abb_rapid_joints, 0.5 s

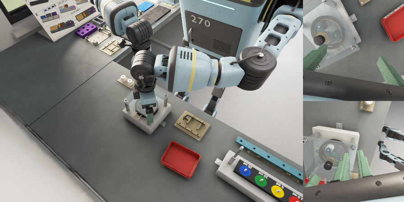R joints 116 35 -99 113 -88 83 146, 430 -128 173, 0 0 -100, -93 -37 0, 18. L joints 107 4 -87 66 86 -91 -161, 552 -12 173, 0 0 -100, 68 73 0, 110. Torso joints 456. Base. Camera 872 272 781, -46 -38 -80, -60 80 -3
T_ROB_R: MoveAbsJ [116.3,35.3,-99.1,113.4,-87.9,82.6,146.1], vmax, fine, tool0;
T_ROB_R: g_MoveTo 18.0;
T_ROB_L: MoveAbsJ [107.3,3.8,-87.0,65.7,86.0,-91.4,-161.2], vmax, fine, tool0;
T_ROB_L: g_MoveTo 110.0;
Set_torso [456.1];
Set_base [0.0,0.0,0.0];

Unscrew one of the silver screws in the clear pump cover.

T_ROB_R: MoveAbsJ [114.8,35.3,-100.0,112.9,-89.8,81.5,145.9], vmax, fine, tool0;
T_ROB_L: MoveAbsJ [106.3,3.7,-88.1,64.9,85.6,-89.8,-161.5], vmax, fine, tool0;
Set_base [0.1,0.1,0.0];
